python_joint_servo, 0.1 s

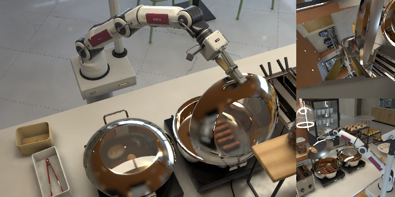R joints -30 41 28 -12 48 112, 759 384 540, 84 31 -44, -46 1 -89, 9. Camera 1410 -172 1390, -62 21 -76, 35 94 -2
arm.servo_j([-0.532, 0.713, 0.486, -0.213, 0.844, 1.960])
arm.gripper.move(0.009)

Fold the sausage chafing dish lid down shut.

arm.servo_j([-0.544, 0.617, 0.666, -0.223, 0.787, 1.987])
arm.gripper.move(0.000)
